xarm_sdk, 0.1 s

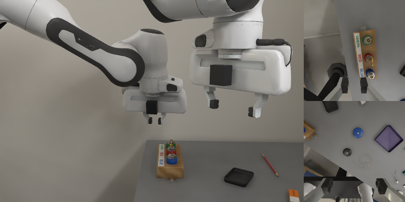R 632 -227 271, 0 0 -100, 0 -100 0, 80. L 725 128 154, 15 14 -98, 66 -75 0, 22. Camera 186 -541 381, 61 77 -19, 79 -62 0
right.set_servo_cartesian([632.0, -227.2, 271.3, 180.0, -0.1, 0.0])
right.set_gripper_position(850)
left.set_servo_cartesian([725.5, 128.4, 154.3, -179.8, -11.8, 41.0])
left.set_gripper_position(233)

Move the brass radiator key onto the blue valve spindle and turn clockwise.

right.set_servo_cartesian([632.0, -227.1, 271.2, 180.0, 0.0, 0.0])
left.set_servo_cartesian([750.7, 100.3, 125.2, -180.0, -13.8, 47.0])
